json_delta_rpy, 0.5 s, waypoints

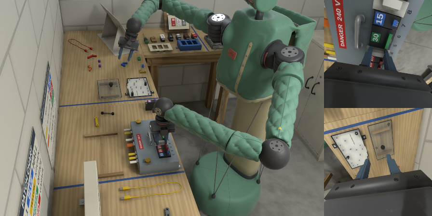R 565 -500 232, 25 -13 -96, 88 -38 28, 47. L 693 75 79, 0 0 -100, -92 39 0, 31. Base. Camera 1388 973 1137, -49 -63 -60, -82 58 5

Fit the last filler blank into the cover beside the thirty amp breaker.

{"right": {"position": {"x": -0.6, "y": -0.1, "z": 0.3}}, "left": {"position": {"x": -0.6, "y": 0.1, "z": -11.3}, "rotation": {"roll": 0.0, "pitch": -0.1, "yaw": 0.0}, "grip": 0.19}}
